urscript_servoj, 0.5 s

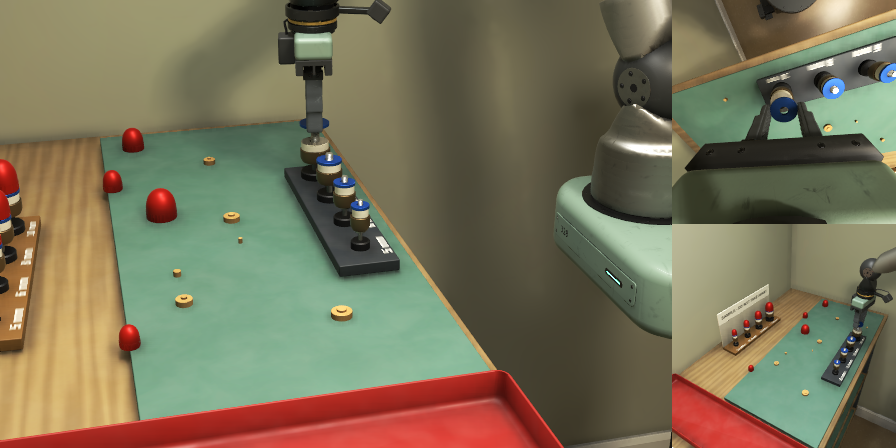R joints 66 23 50 114 -22 53 7, 442 -181 974, 0 0 -100, 20 98 0, 38. Torso joints 496. Camera 738 1160 1435, -22 -89 -41, -97 24 -1
servoj([1.1523, 0.4025, 0.8793, 1.9915, -0.3849, 0.9242, 0.1280])
rq_move(166)
set_torso([0.496])

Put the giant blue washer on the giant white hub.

servoj([1.1453, 0.4134, 0.8649, 2.0013, -0.4015, 0.9036, 0.1348])
rq_move(189)
